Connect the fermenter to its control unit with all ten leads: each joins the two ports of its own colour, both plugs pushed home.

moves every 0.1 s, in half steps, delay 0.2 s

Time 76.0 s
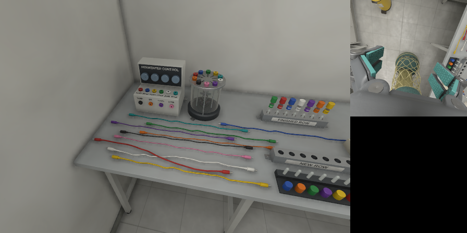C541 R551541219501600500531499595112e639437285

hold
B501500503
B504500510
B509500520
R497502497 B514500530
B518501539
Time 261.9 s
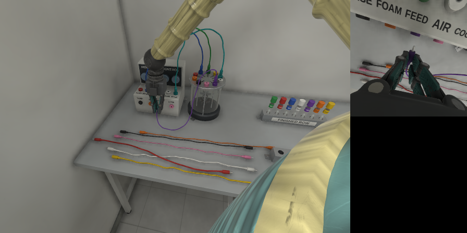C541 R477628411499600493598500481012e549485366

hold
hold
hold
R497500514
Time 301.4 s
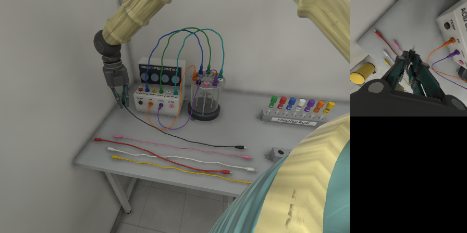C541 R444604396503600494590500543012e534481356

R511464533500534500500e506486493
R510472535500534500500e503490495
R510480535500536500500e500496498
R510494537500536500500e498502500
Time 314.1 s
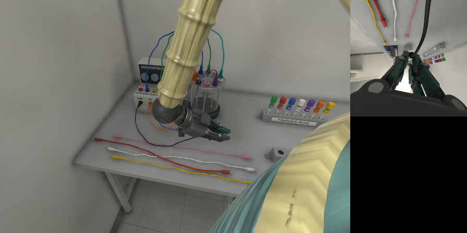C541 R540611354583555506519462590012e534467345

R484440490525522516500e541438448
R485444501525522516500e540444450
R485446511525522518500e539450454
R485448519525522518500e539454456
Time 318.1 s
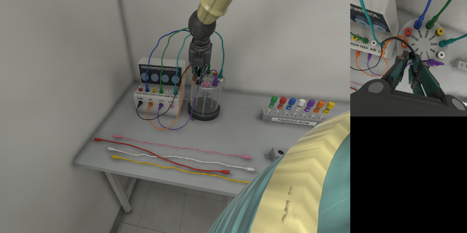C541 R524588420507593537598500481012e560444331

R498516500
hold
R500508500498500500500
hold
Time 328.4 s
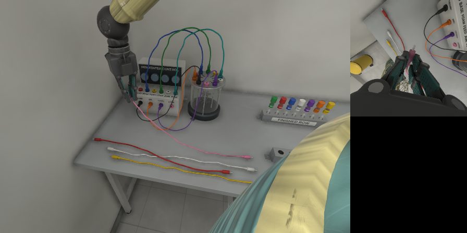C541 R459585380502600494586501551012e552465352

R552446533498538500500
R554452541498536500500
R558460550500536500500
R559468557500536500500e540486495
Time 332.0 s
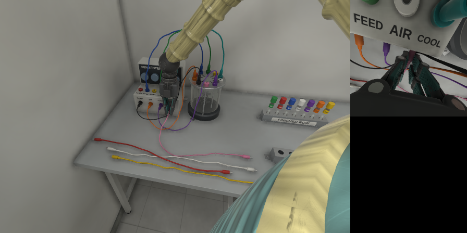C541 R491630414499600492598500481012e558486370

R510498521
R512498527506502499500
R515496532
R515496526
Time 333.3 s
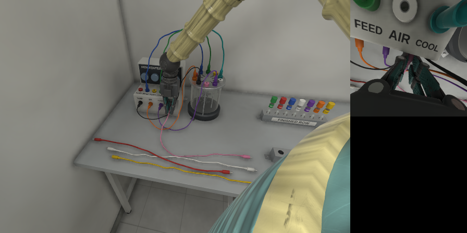C541 R492631415498600493598500481012e559486371

R499500498500500500500
hold
R499500498500500500514
hold
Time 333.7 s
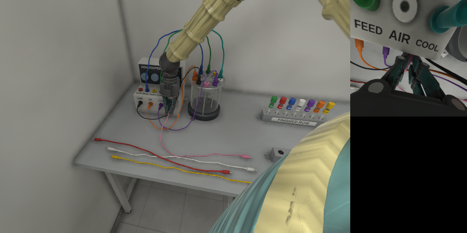C541 R492631415499600493598500481012e559486371

R500500498
hold
R500496500
R499474498
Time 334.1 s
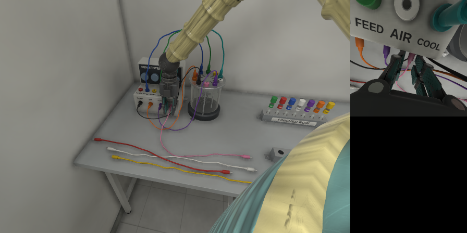C541 R491631415499600493598500481026e559486371

R497450493
R500428492
R499414494
R497402495e530446470
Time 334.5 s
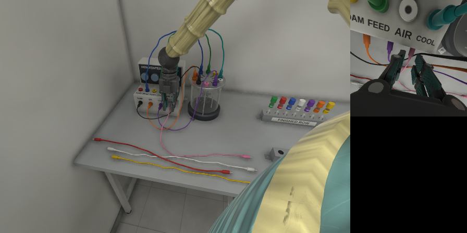C541 R491623414499600493598500481026e560482369

R497394493e532446468
R499390494e531446464
R497390493e529450464
R497390493e527452463
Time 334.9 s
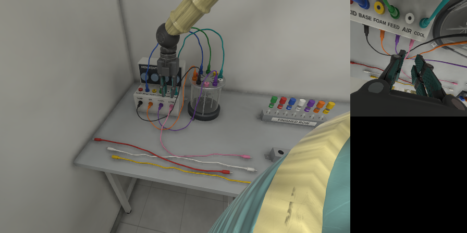C541 R491601413498600494598500481026e566470362

R499390494e527454463
R503392486497498497500e528458466
R512400476495492497500
R530426458493482496500
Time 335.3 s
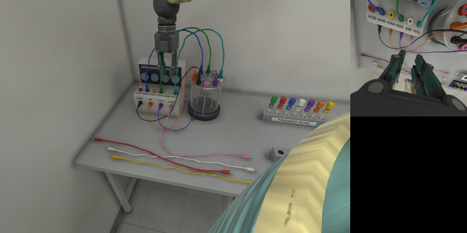C541 R491577411499600493598500482027e572459353

R547458437489472493500
R560496428486468491500
R562526426484466490500e544500504
R560544426484466490500e542508512
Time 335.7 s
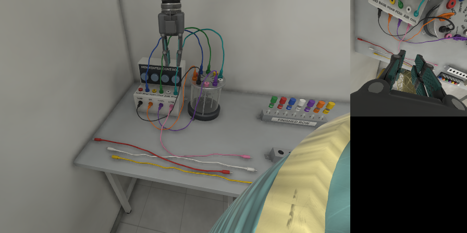C541 R499563400504599488600496497026e581451346

R562550426484466490500e534510512
R562548426484464490500e528510511
R562548426484464490500e524510510
R561550430486466491500e520512513
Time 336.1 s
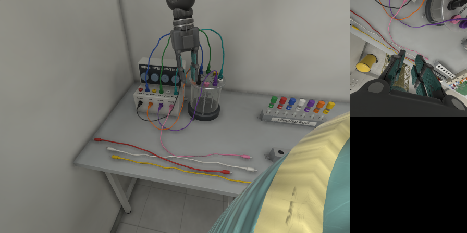C541 R512572384515597479597490524026e591451347

R560552436486466491500e513514515
R557554439484466490500e508518520
R556556445484466490500e501522523
R554560451486466491500e496524526
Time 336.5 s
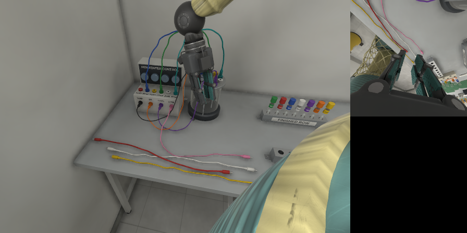C541 R526583370528593475586488550027e595453349

R553562459486466491500e491528529
R550566470486466491500e482534533
R548570480486464491500e477540538
R542576495486464491500e469550544
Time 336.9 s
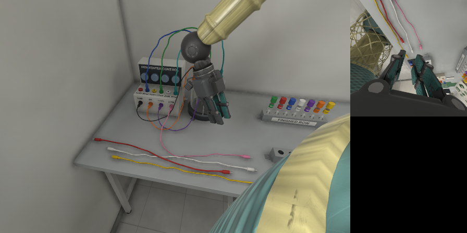C541 R538596360541587473569489571026e595458355

R539582511486466491500e464558549
R536588523486466491500e460566550
R533590528487466493500e458568548
R527580527489472493500e462562539
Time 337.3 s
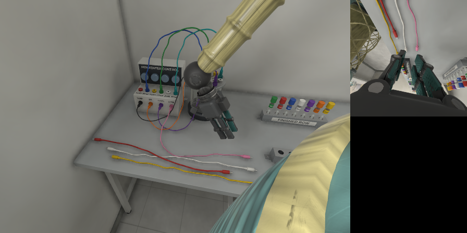C541 R547614360554581476547494588026e589469364

R520562521493478494500e471550528
R512534511497486497500e482526514
hold
hold
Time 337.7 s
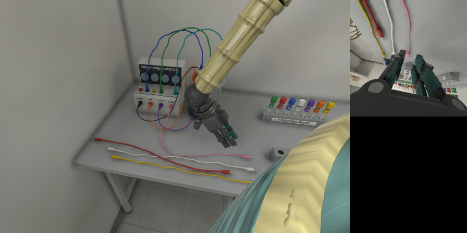C541 R553630365562576481529500596026e581483373

hold
hold
hold
R518508494497498485504
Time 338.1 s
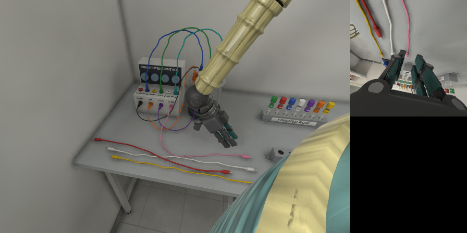C541 R553630366562577482528500596026e580484374

R538514486492496472500
R544518486490496465500
R545518484492496463500e440546513
R545518482492494463500
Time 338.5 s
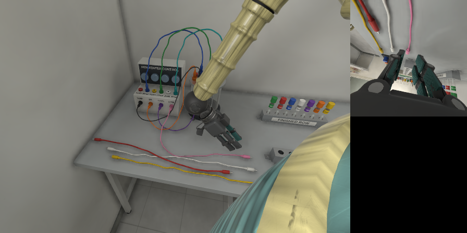C541 R558632364572567480527500596030e574487374

R543520483492494465500
R534528487492496472500
R525534491494498480500
R513532495498498489500
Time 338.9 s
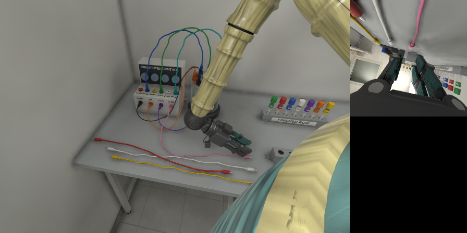C541 R568637360587544479523500597031e561498377

R504526499e490528508
R500514498500500500500
R500504500
hold
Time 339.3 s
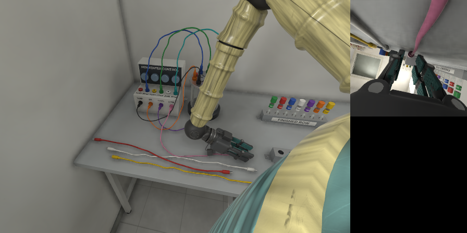C541 R570643360591537479522500597030e555507379

hold
R500502500500500500470
hold
hold
hold
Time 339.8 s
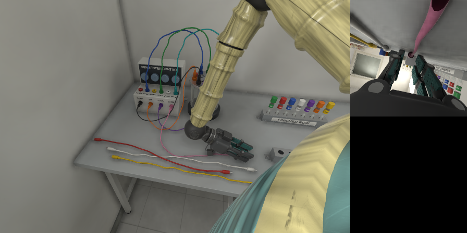C541 R570643360591537479522500597030e555508380

R500500500
hold
hold
hold
R500474500501500502500
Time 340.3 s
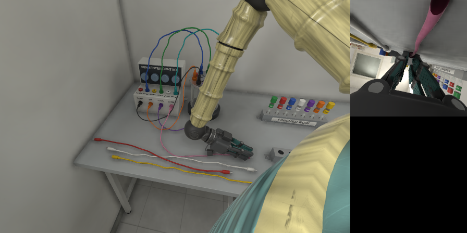C541 R570643360591537479522500597012e555508379

R499446498505500503500e516444483
R492430490515502506500e517422473
R488426483526502510500e511406460
R484424482532504512500e510398449
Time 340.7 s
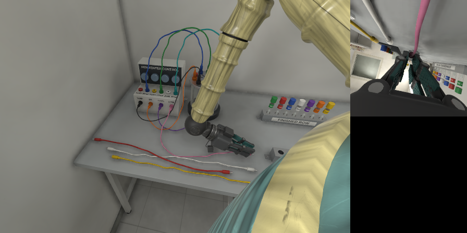C541 R570636359590540481522497597012e557502378

R482424479532508512500e509400443
R482426479532510512500e514404440
R482426481532512512500e518408439
R483428486532516512500e525414438
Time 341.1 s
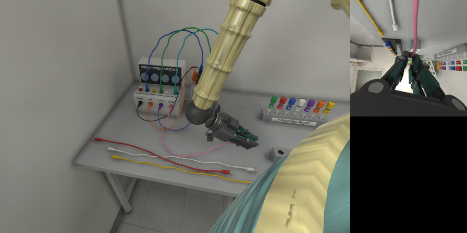C541 R566619355585551489527476593012e559480367

R481432494530518511500e529422437
R479438503528518513500e532432440
R479440512528518513500e534436442
R477444519527520515500e535444446
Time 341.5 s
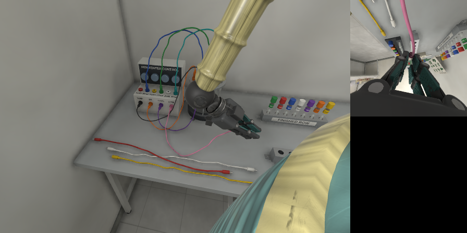C541 R562604352579561493540458581012e564461353

R474446525527520515500e534450448
R474448531527520515500e532456452
R473452535527520517500e529462455
R474454541527520517500e528466459
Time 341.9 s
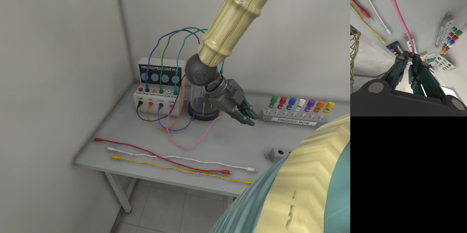C541 R557591357570571496556447564012e572448340

R473456545527522517500e525472463
R472458549525522516500e523476464
R472458551525520516500e518480467
R471460553527520518500e517482471
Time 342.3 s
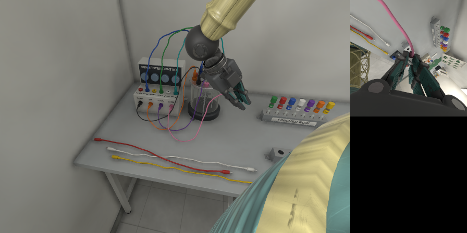C541 R551581366561580501572445542012e578440331

R471462555526520520500e516484477
R471464555524520522500e521488482
R471466555521520523500
R473468553521518525500
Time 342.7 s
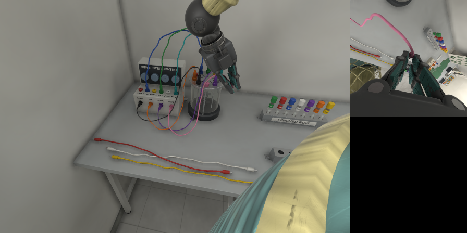C541 R545572378549587508584450519012e582436325

R474468551523516526500
R474468549522514528500e529490482
R474472549522512528500e531494489
R476478552522512528500
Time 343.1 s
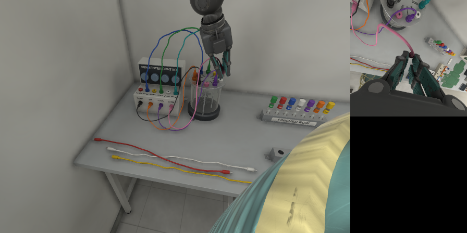C541 R539565390534593517594466500012e587434321

R475486554522512530500
R476500558522512530500
R482518561521512525500
R489550555512508517500e470518532
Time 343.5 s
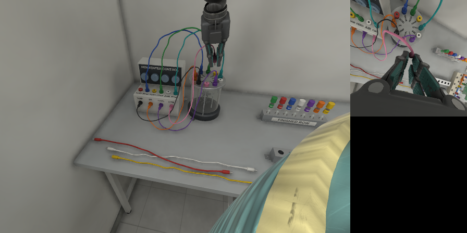C541 R534561402515594529598488487012e592433319

R497574547506502508500e462528549
R504576536e457528545
R505562522e463524535
R502536509
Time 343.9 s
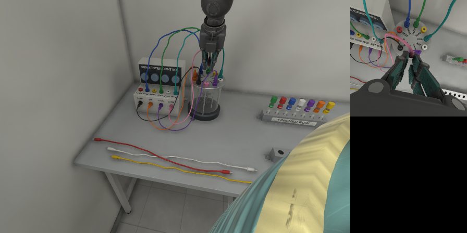C541 R532573414507593536598500481012e586436326

hold
hold
hold
hold
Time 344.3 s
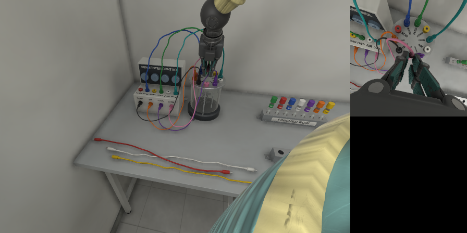C541 R532579416507593537598500481012e581440331

hold
R500500498
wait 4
R500518498
R500538498500500502500
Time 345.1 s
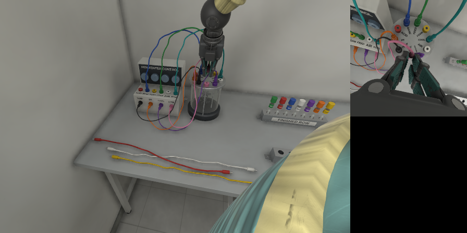C541 R532580416507593537598500481012e581440330

R500542500
R500532500
R500522498
R500518498
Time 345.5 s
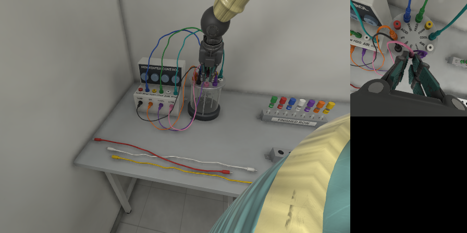C541 R533586416507593537598500481012e577441333

R498516500
R498514500e492506508
R500508498
hold
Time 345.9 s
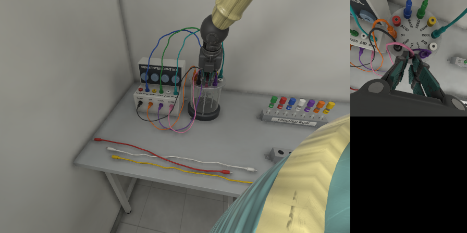C541 R533590416507593537598500481012e573443334

hold
hold
R500510498496502499500
R500520498
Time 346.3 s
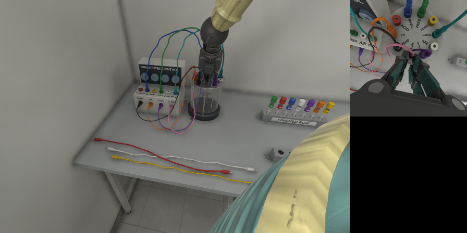C541 R533591415506593537598501482012e572443334

R502526499494500501500
R502526499492500500500
R502524499
hold
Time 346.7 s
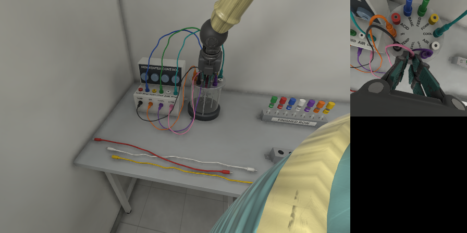C541 R533593416507593536598501481012e572444336

hold
R500512498498500500500
R499500498500500500500
R499498498500500500500
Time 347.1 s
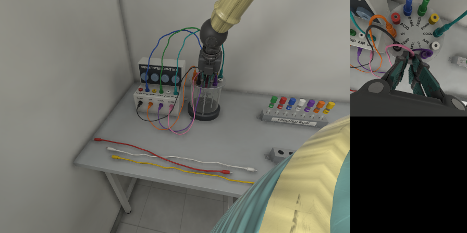C541 R533593416507593536598500481012e572444336

R499496498
hold
hold
R499496498500500500514
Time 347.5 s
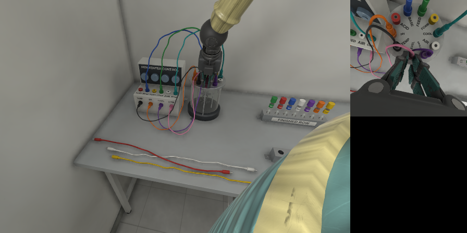C541 R533593416507593537598501481012e571444335

hold
hold
hold
hold
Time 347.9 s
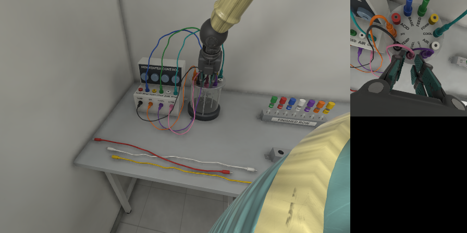C541 R532592415507593537598501481027e571444335

hold
hold
hold
R495484485
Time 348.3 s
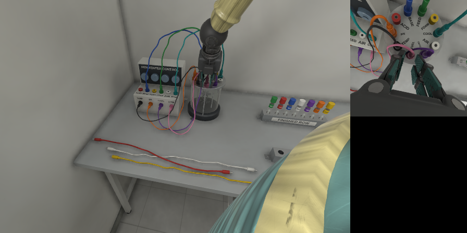C541 R532592415507593537598501481027e571444335

R493462468e520476468
R493436461e539466456
R494418462e552462451
R490410463e562462447
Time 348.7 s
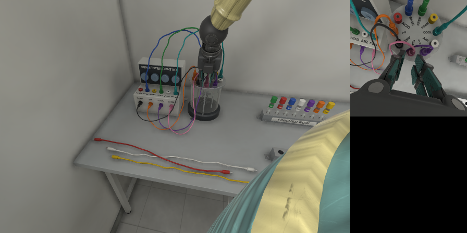C541 R531589412507593537598501481027e573441331

R482410461498504501500e559468448
R462418458494510507500e546478459
R440430457493518513500e527486473
R421452461490524516500
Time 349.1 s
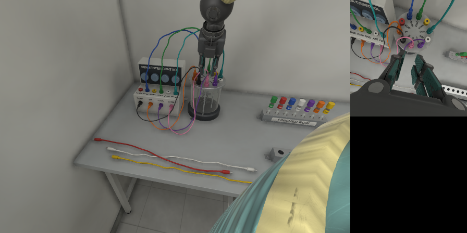C541 R529570403506593536598501480027e584433319

R412472465488526518500
R408488471485528519500e474508515
R410498473487528522500e473512520
R413508476487528522500e468514521
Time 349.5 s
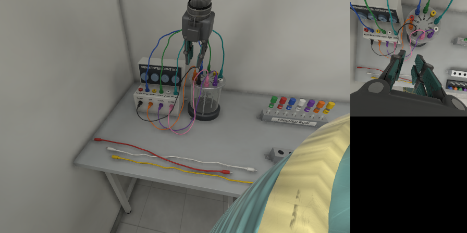C541 R514558394501595530593510464027e585431315

R417518477487528522500e464516524
R421526478487530522500e464516524
R425534479487530522500e461518526
R431542480487528522500e463522528
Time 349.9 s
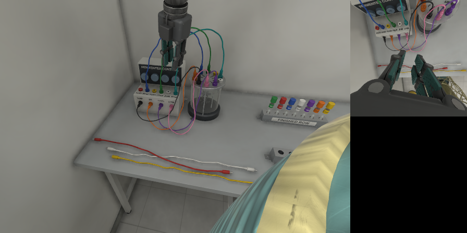C541 R495559389492597521581518444027e577433319

R434548483487528522500e462524530
R434552483489528522500e460526530
R436556483489528522500
R440560482487528522500
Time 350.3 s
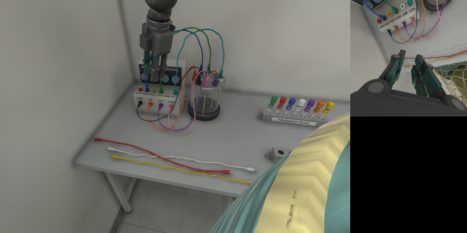C541 R479568384481597514563523426027e568438324

R442564485487528522500
R444568485487528520500
R446570485489530520500
R446574483489530522500
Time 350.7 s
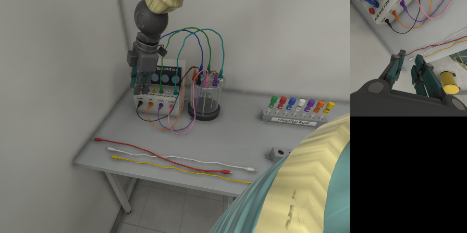C541 R466581380469595510542523412027e559444331

R448576484489528522500
R450578486487528522500
R449578488487530522500
R450576486489530522500
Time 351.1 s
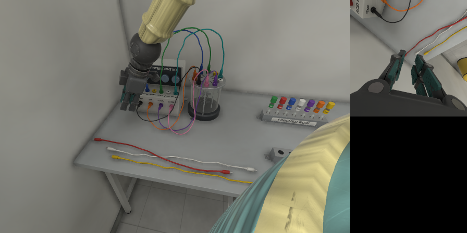C541 R454596377458590510519520404027e548453338

R450576484489528520500
R450578484489528520500
R450576486489528522500e463578545
R454572487489528520500e466576541
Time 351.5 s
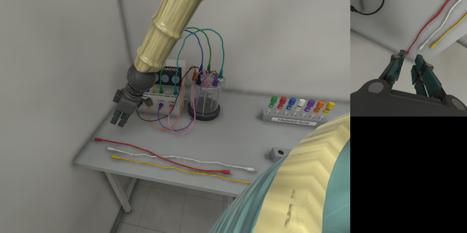C541 R443613374447584512495511401027e540467348

R460560489490524516500e473570537
R477536493493514511500e486544524
Re496518509
hold
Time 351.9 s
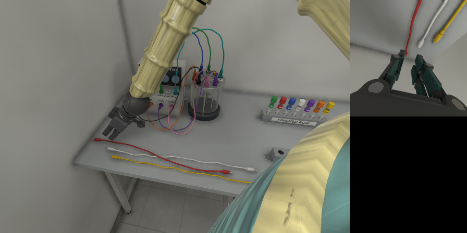C541 R432628371439578517474501403027e532482356

R500500498
R496504501501500502504
R475510509505496513500
R457516517506492528500
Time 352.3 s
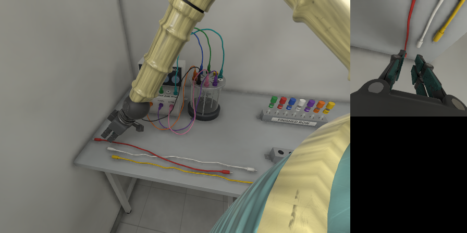C541 R432629371438576517473500404027e532484357

R450522521506492534500
R448524523508492537500
R444522520509490539500
R448522521508490537500e563662566
